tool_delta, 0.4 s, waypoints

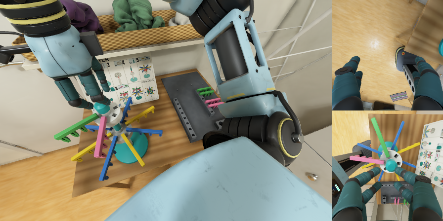R -160 189 180, -1 100 2, -32 -2 95, 28, tips 18 -22 131, 19 22 131, -19 22 131, -19 -22 130. L -482 337 -68, 0 100 0, 79 0 62, 112, tips 19 66 131, 19 -66 131, -19 -66 131, -19 66 131. Base. Head -38 54. Camera 573, 0 81 59, 100 0 0

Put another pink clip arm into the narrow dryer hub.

R385519536501501576501t500499500i500500500m500500500r500500500 L500500500500500500500 B500500500
